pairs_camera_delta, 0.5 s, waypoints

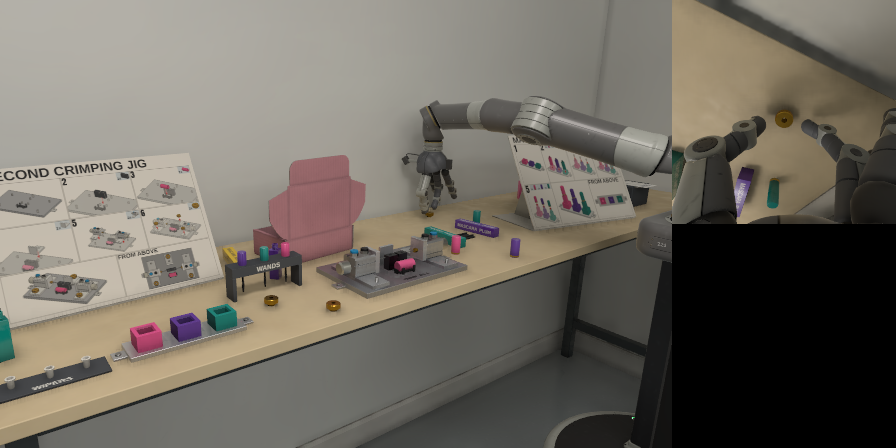R 304 -62 1704, -1 97 26, 56 -21 80, 48, tips 0 -37 176, 30 125 157, 0 34 178, -30 125 156. Base. Camera 1283, 0 -96 -27

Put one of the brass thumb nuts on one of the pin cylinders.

position x=+0 y=+17 z=+4 rotation rx=+0.1 ry=+0.0 rz=+0.0 grip=-13 thumb thumb_x=+0 thumb_y=+7 thumb_z=+0 index index_x=+0 index_y=+0 index_z=+0 middle middle_x=+0 middle_y=-7 middle_z=+0 ring ring_x=+0 ring_y=+0 ring_z=+0 | base forward=+0 left=+0 turn_left=+0.0
